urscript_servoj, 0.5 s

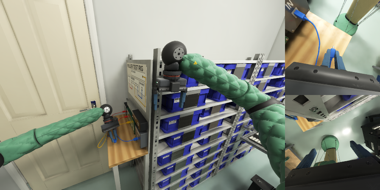R joints 94 49 -57 130 -63 115 -93, 510 -189 1268, 0 0 -100, 0 -100 0, 110. L joints 73 40 -75 103 107 -95 -86, 686 93 947, -42 -24 -87, -50 87 1, 14. Torso joints 656. Camera 156 -16 1456, 93 -15 -34, -16 -99 0
servoj([1.6483, 0.8581, -0.9969, 2.2639, -1.1024, 2.0073, -1.6168]) # right
rq_move(0) # right
servoj([1.2741, 0.6935, -1.3108, 1.8017, 1.8677, -1.6636, -1.5006]) # left
rq_move(223) # left
set_torso([0.656])

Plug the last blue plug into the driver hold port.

servoj([1.2759, 0.7073, -1.2944, 1.8360, 1.7963, -1.4205, -1.0087]) # left
rq_move(255) # left
